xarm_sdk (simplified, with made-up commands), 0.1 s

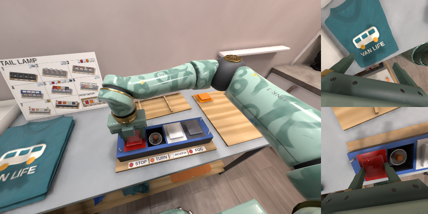R 426 28 874, -1 0 -100, -4 -100 0, 55. L 425 445 993, 0 0 -100, -66 -75 0, 110. Base. Head -14 46. Camera 203 -20 1245, 68 -17 -72, -25 -97 0
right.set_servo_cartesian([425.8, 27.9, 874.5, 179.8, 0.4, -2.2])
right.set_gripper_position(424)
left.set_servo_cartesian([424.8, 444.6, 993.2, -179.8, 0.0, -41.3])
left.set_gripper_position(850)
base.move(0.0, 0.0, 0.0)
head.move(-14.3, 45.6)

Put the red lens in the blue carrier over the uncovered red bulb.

right.set_servo_cartesian([425.3, 28.4, 867.0, 179.9, 0.3, -2.1])
right.set_gripper_position(363)
left.set_servo_cartesian([424.5, 444.5, 993.5, -179.7, 0.0, -41.3])
base.move(0.0, -0.2, 0.0)
